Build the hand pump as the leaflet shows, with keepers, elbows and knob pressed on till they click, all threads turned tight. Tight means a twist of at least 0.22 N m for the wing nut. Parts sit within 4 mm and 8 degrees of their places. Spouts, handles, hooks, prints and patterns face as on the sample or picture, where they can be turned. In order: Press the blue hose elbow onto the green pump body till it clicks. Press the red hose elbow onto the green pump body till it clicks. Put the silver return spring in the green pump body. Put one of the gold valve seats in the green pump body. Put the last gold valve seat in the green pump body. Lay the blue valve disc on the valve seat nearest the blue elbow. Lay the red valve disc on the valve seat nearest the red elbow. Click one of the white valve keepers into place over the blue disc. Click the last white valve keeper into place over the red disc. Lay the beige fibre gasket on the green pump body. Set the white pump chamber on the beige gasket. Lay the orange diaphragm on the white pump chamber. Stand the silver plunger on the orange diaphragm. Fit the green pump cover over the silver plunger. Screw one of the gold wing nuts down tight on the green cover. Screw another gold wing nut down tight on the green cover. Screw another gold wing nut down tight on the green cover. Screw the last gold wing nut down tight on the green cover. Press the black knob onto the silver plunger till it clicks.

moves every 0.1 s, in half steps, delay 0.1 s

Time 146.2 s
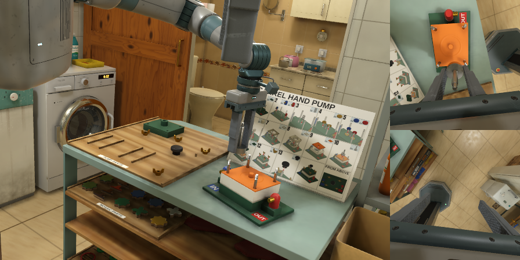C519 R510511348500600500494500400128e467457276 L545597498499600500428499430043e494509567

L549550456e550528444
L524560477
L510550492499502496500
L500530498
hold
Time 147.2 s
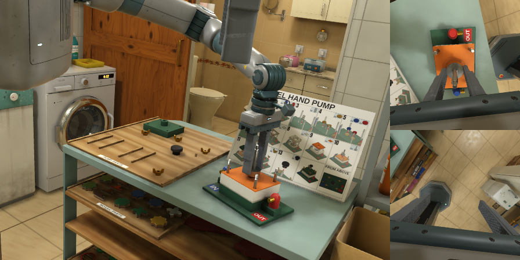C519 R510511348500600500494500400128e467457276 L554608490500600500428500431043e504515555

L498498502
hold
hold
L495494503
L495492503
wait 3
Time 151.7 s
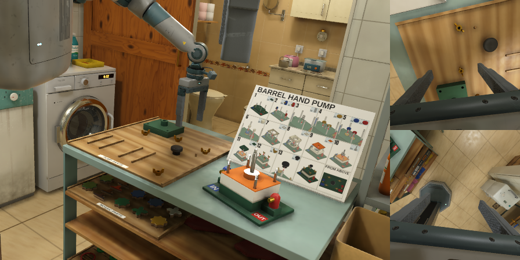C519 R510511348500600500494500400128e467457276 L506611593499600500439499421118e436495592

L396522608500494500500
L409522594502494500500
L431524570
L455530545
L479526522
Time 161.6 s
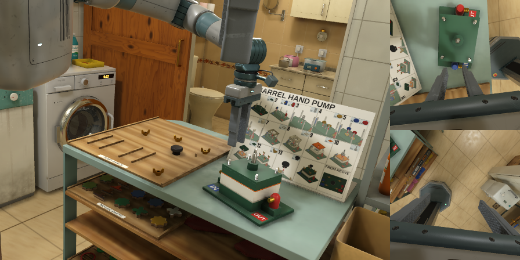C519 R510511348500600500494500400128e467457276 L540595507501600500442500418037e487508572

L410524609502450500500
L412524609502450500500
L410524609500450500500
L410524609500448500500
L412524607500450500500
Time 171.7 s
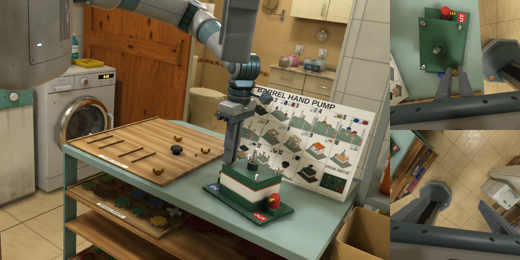C519 R510511348500600500494500400128e467457276 L537604494500600500433500426015e497510564

L496502499500644500500e512482492
L496502499500644500500
L496502499500646500500
L496502499502646500500
L496502499502646500500e512484492
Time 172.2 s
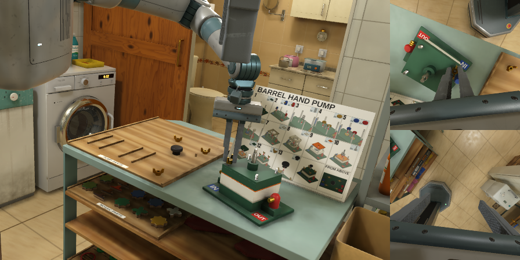C519 R510511348500600500494500400128e467457276 L537604494500600500403500522015e498506564

L494502499500644500500
L494502499500644500500
L494502501500644500500e512480490
L494502501502644500500
L494502501502644500500
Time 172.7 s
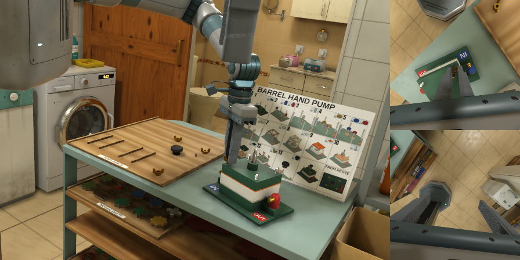C519 R510511348500600500494500400128e467457276 L537604494500600500472500596015e500503563

L494502501502644500500
L494502501502646502500
L494502501502636500500
L494502501502598500500e510488492
L494502501502554500500
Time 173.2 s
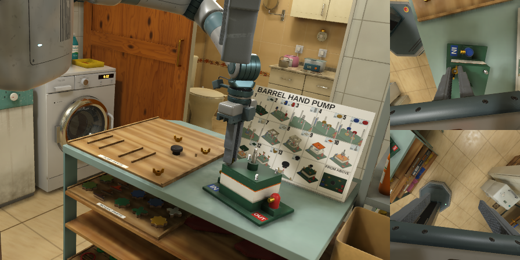C519 R510511348500600500494500400128e467457276 L537604494500600500570500572015e501499562

hold
hold
hold
L493500503500500500529
hold
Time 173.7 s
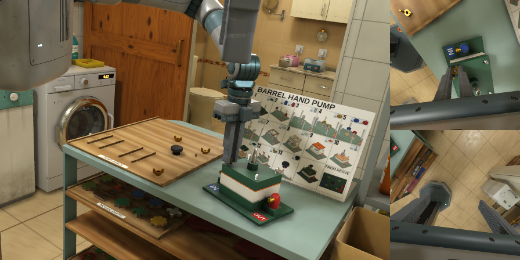C519 R510511348500600500494500400128e467457276 L537604494500600500585500553015e502498561

L496498501500492500500
L498496500500452500500
L498496498500408500500
L498498500500372500500e500512498
L500498500500360500500
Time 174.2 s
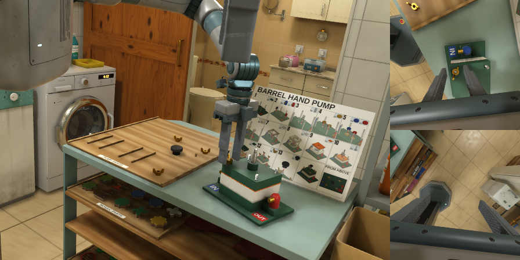C519 R510511348500600500494500400128e467457276 L537604494500600500571500571044e501499562

L498498502500356500500
L498498502500356500500
L498498500500356500500
L498498500500356500500e495516503
L498498500500356500500
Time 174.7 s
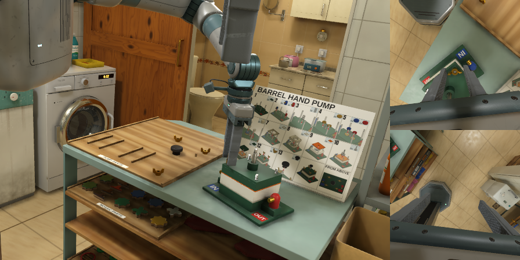C519 R510511348500600500494500400128e467457276 L537604494500600500474500597044e500503563

L498498500500356498500
L498500500500356498500e496518501
L498498502500356498500
L498498500498356500500
L498498502498356500500e496516499
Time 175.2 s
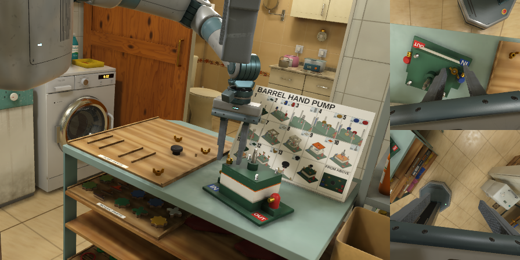C519 R510511348500600500494500400128e467457276 L537604494500600501403500525044e499506563

L498500502500356500500
L500498500500356498500
L498498500500356498500
L498498500500356498500e496516501
L498498502500356500500
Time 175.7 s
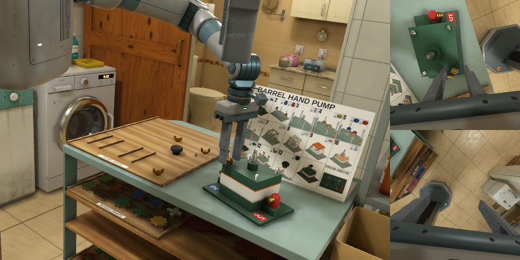C519 R510511348500600500494500400128e467457276 L537604494500600500431500428044e497510564

L498498500500356500500
L498500502500356500500e496516499
L498500502500356500500
L498498502500356498500
L498498500500356498500
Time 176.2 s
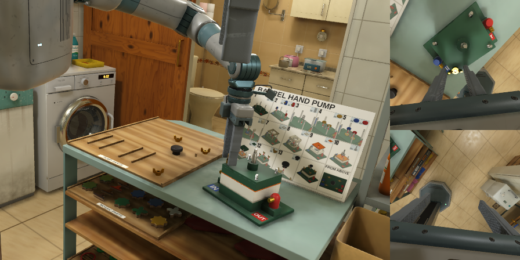C519 R510511348500600500494500400128e467457276 L537604494500600500529500404044e496513565

L496498499500356498500e496516499
L498500500500356500500
L498498500500358500500
L498498500500380500500
L498498500500410500500
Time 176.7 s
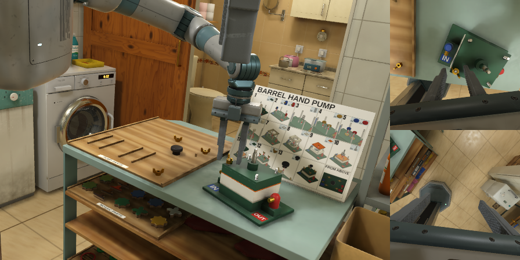C519 R510511348500600500494500400128e467457276 L537604494500600500598500479044e494517565

L498498500500446500500
L496500499500474500460
L498498500500492500460
L498498500500500500468
hold
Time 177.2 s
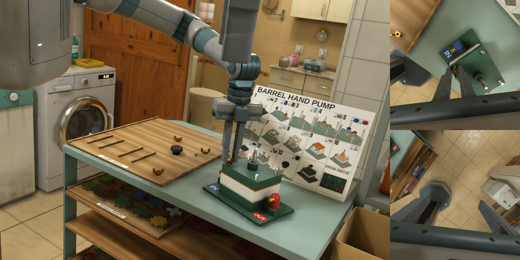C519 R510511348500600500494500400128e467457276 L537604494500600500598500521017e493520565

hold
L496498499500534500500e507490497
L496500499500580500500
L496500499500620500500
L496500499500640500500e511482496
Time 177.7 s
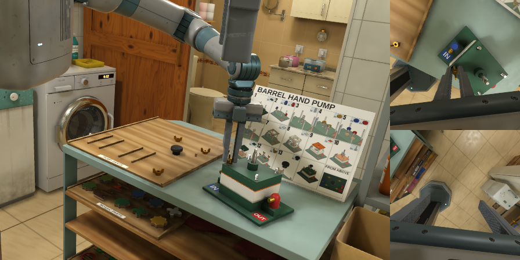C519 R510511348500600500494500400128e467457276 L537604494500600500600500495016e494518565

L494500501500644502500
L494500501500646502500
L494500501500646500500e509484496
L494500501500646500500
L494500501502646500500
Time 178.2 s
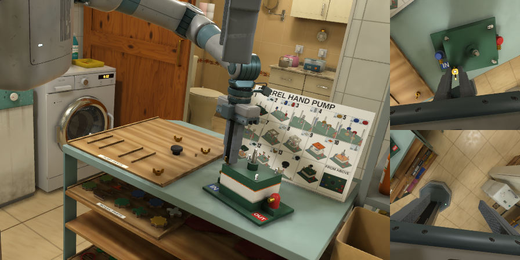C519 R510511348500600500494500400128e467457276 L537604494501600500546500411016e495515565

L494500501502644502500e514482493
L494500501502646502500
L494500501502646502500
L494500501502646500500e512482494
L494500501502646500500
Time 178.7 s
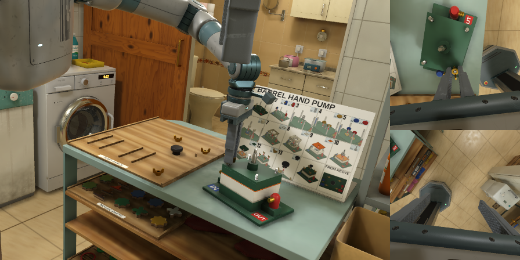C519 R510511348500600500494500400128e467457276 L537604494500600500445500417016e497511564

L495500503502646500500
L495500503502646500500e509482496
L495500503502644500500
L495500503502644500500
L495500503502646500500e512482492
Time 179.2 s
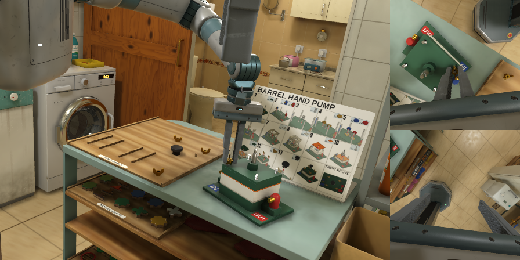C519 R510511348500600500494500400128e467457276 L537604493500600500400500507016e498507564

L496500501500646500500
L496500501500646500500
L496500501502646500500e512480492
L496500501502644500500
L496500501502644500500
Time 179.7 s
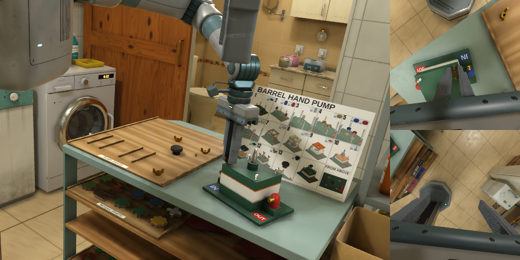C519 R510511348500600500494500400128e467457276 L537604494500600500458500591016e500504563

L496500501500644500500
L496500501500644500500e513482489
L496500501502644500500
L496500501502634500500
L496500501502612500500
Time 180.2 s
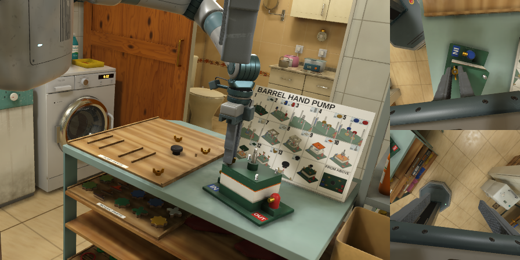C519 R510511348500600500494500400128e467457276 L537604494500600500558500581016e501499562

L496500499500578500500
L496500499500544500500
hold
hold
hold
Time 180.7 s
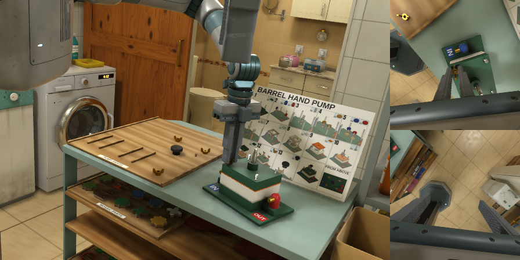C519 R510511348500600500494500400128e467457276 L537604494500600500588500548016e502498561

L496498499500500500528
L496498499500492500500
L496498499500452500500
L498498500500408500500e500506500
L498498502500372500500
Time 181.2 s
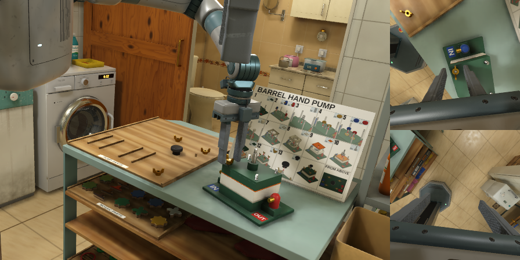C519 R510511348500600500494500400128e467457276 L537604494500600500581500559044e502498562

L500498500500360500500
L498498500500356500500
L498498500500356500500
L498498502500356500500e495514503
L498498502500356500500
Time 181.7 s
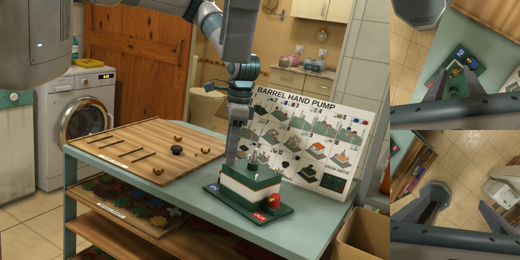C519 R510511348500600500494500400128e467457276 L537604494500600500492500600044e500502562

L500500502500356500500
L500500500500356498500
L498500500500356498500e498518498
L498498500500356498500
L496498499500356500500
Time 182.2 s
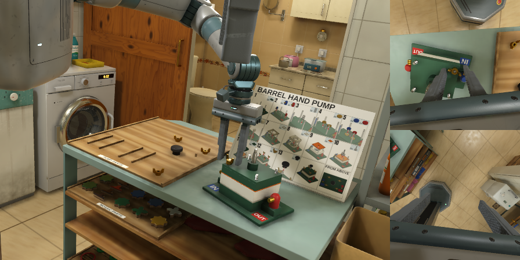C519 R510511348500600500494500400128e467457276 L537604494500600500409500541044e499505563

L498498500500356500500
L498498500500356500500e496518501
L498498502500356500500
L498498502500356498500
L498500502500356498500e496514501
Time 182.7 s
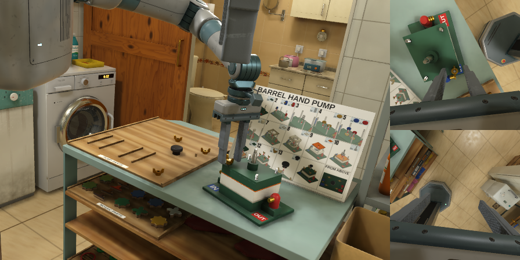C519 R510511348500600500494500400128e467457276 L537604494499600500419500441044e498509564

L498498502500356498500
L498498500500356498500
L498498500500356500500
L498498500500356500500e496518499
L498498502500356500500
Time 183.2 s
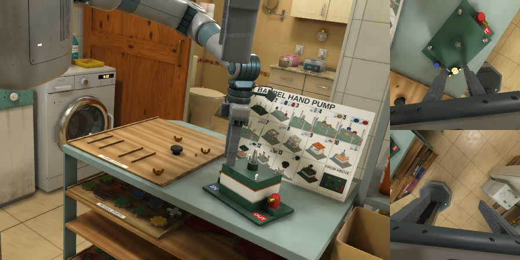C519 R510511348500600500494500400128e467457276 L537604494500600500512501401044e496513564

L498498500500356498500
L496500499500356498500e496516499
L498498500500356498500
L498498500500358500500
L498498500500372500500
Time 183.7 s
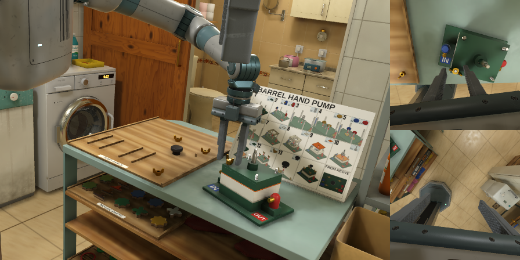C519 R510511348500600500494500400128e467457276 L537604494500600500593500462044e495516565

L498500502500394500500
L498500502500430500500e500506498
L498498500500464500460
L498498500500488500460
L498498500500498500461
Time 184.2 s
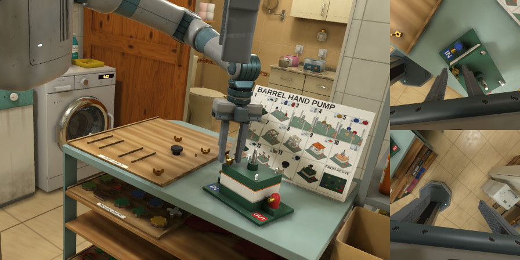C519 R510511348500600500494500400128e467457276 L537604494500600500598500522023e494519565

hold
L496498499500502500500
L496500499500534500500
L496500499500580500500
L496500499500620500500
L496500499500640500500e509482498
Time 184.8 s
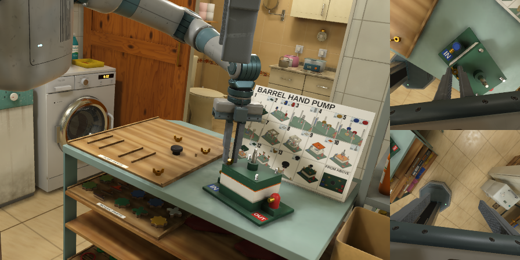C519 R510511348500600500494500400128e467457276 L537604494500600500600500506016e494518565

L494500499500644502500
L494500501500646502500
L494500501500646502500e512482494
L494500501500646500500
L494500501500646500500
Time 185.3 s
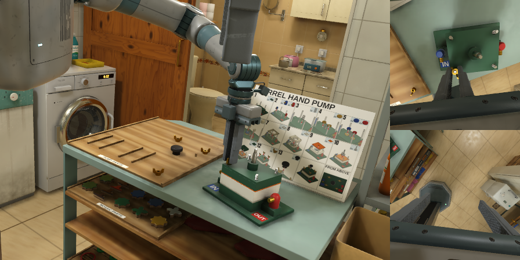C519 R510511348500600500494500400128e467457276 L537604494500600500556500417015e495515565

L494500501500646500500e512484492
L494500501502646502500
L494500501502646502500
L494500501502646502500e512484494
L494500501502646500500
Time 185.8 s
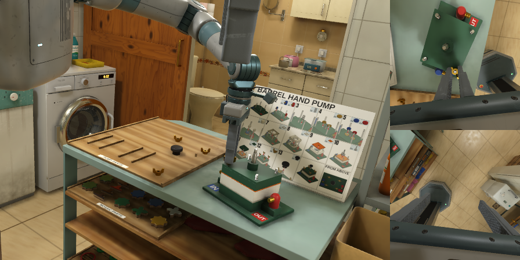C519 R510511348500600500494500400128e467457276 L537604494500600500456500410015e497511564

L495500503502646500500
L495500503502646500500e512482492
L495500503502646502500
L495500503502646500500
L495500503502646500500e512482492
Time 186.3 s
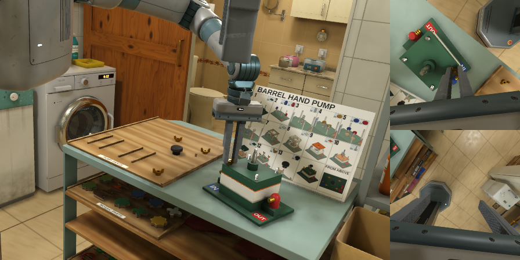C519 R510511348500600500494500400128e467457276 L537604493500600500400500495015e498507564

L496500501502646500500
L496500501502646500500
L496500501502646500500e512480492
L496500501502646500500
L496500501502646500500
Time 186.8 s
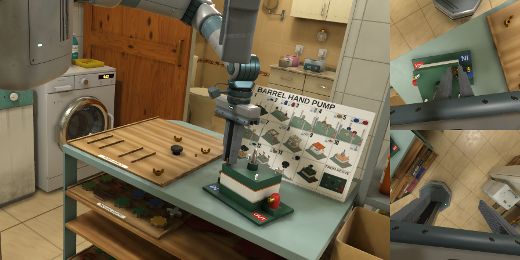C519 R510511348500600500494500400128e467457276 L537604494500600500447500585015e500504563

L496500501502644500500
L496500501502644500500e512482490
L496500501502644500500
L496500501502634500500
L496500501502610500500
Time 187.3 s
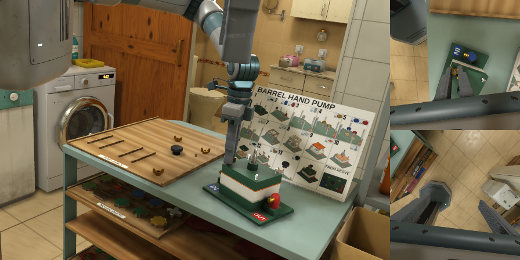C519 R510511348500600500494500400128e467457276 L537604494500600500549500587015e501500562

L496500499502578500500
L496500499502544500500
hold
hold
hold
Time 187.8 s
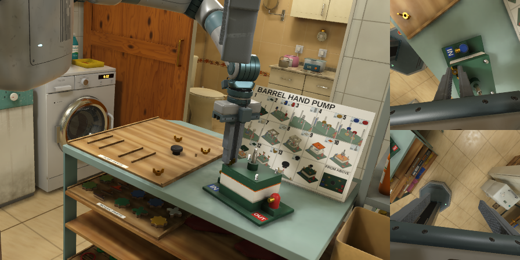C519 R510511348500600500494500400128e467457276 L537604494500600500587500549015e502498561

L498498500500500500500
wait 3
L496498499500500500529
L496498499500492500500
L496498499500452500500
L498498500500406500500
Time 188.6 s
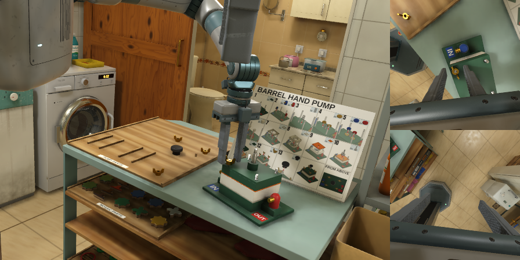C519 R510511348500600500494500400128e467457276 L537604494500600500586500550044e502498561

L498500502500372500500e498518500
L498498500500360500500
L498500502500358500500
L498498500500356500500e495516503
L498498502500356498500
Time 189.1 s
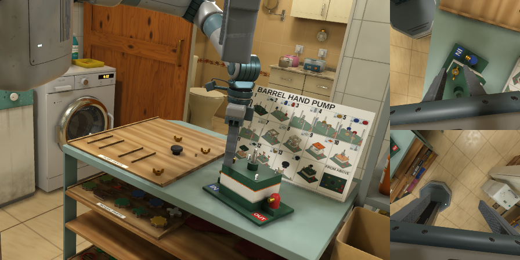C519 R510511348500600500494500400128e467457276 L537604494500600500512500599044e501502562

L498498500500356498500
L498498502500356498500e496518501
L498498500498356500500
L500498500498356500500
L498500500500356500500e495516503
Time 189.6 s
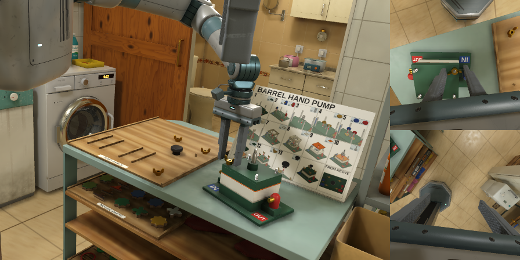C519 R510511348500600500494500400128e467457276 L537604494500600500419500559044e499505563

L498500500500356500500
L498498500500356498500
L498498500500356498500e496516501
L498498502500356498500
L498498502500356500500
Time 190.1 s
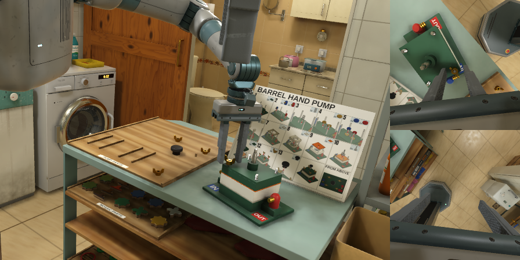C519 R510511348500600500494500400128e467457276 L537604494500600500409500458044e498509564

L498498502500356500500
L498498502500356500500e496516499
L498500500500356498500
L498498500500356498500
L496500499500356498500e496518499
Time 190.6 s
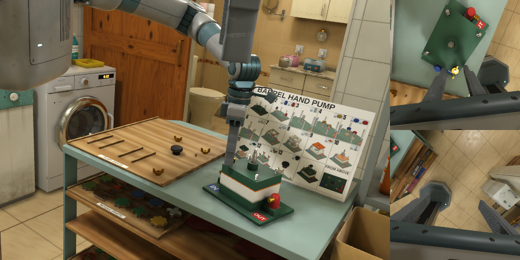C519 R510511348500600500494500400128e467457276 L537604494500600500492500400044e496512564

L498498500500356500500
L498498502500356500500
L498498502500356500500e497518497
L498498502500356500500
L498498500500358498500
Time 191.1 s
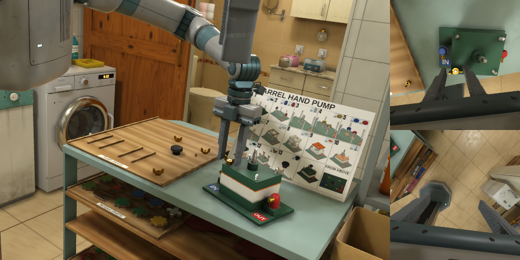C519 R510511348500600500494500400128e467457276 L537604494500600500583501444044e495517565

L498498500500374498500
L496500499500398500500e498512498
L498500500500434500500
L498498500500466500460
L498498500500488500460
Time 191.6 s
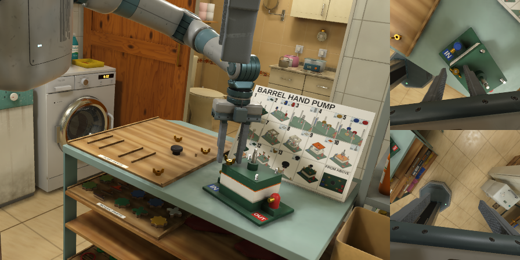C519 R510511348500600500494500400128e467457276 L537604494500600500598500519044e493519565

L498498500500498500468
hold
L496498499500502500500
L496500499500534500500
L496500499500580500500
L496500499500620500500
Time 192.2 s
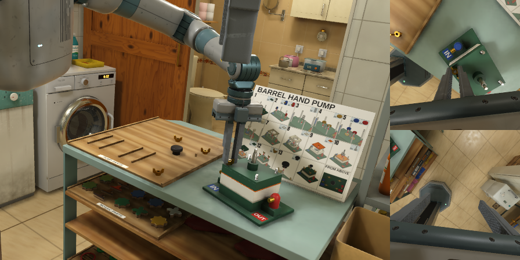C519 R510511348500600500494500400128e467457276 L537604494500600500598500518015e493519565

L496500501500640500500e512482494
L496500501500646500500
L494500501500646500500
L494500501500646500500e512482494
L494500501502646500500
